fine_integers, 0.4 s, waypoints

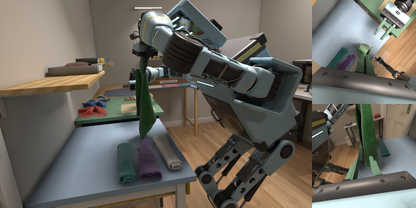R 458 -183 974, -10 94 -32, 99 10 -1, 32. L 464 -57 1105, 17 -28 -94, -88 -47 -1, 3. Base. Camera 571 801 1162, -18 -95 -25, -98 20 -5
45789,-18340,97359,-13609,-15026,-9650,3163,46448,-5698,110475,25286,-15166,4375,261,0,0,0

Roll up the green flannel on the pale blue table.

44055,-14517,97089,-15899,-14745,-10164,2863,46465,-5721,110449,25349,-15106,4398,0,0,-39,0
